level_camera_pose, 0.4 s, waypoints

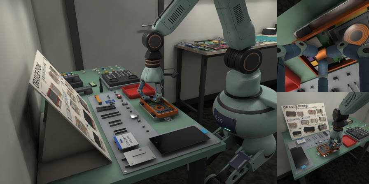R 47 371 799, -1 100 -3, -59 -3 -81, 18, tips 0 -18 133, 13 7 133, -15 9 133. Base. Camera 394, -2 38 92, 100 4 0
R512593450499600497441497419018t500500500i500500500m500500500 B500500500

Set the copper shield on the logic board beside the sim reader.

R512593450499600497441497419028t500495500i506504500m497502500
